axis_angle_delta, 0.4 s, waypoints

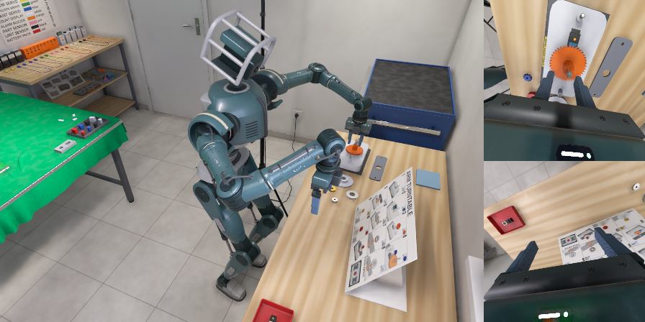R 487 -251 317, 0 0 -100, 0 100 0, 110. L 440 403 112, 0 1 -100, 100 5 0, 39. Base. Camera 669 -992 1037, -42 67 -61, 86 51 -3

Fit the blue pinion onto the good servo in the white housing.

right position: 0.0 0.0 0.0
left position: -5.8 -7.0 -1.6; rotation: -0.36 0.78 -0.51 0.5
base: 0.0 0.0 0.0
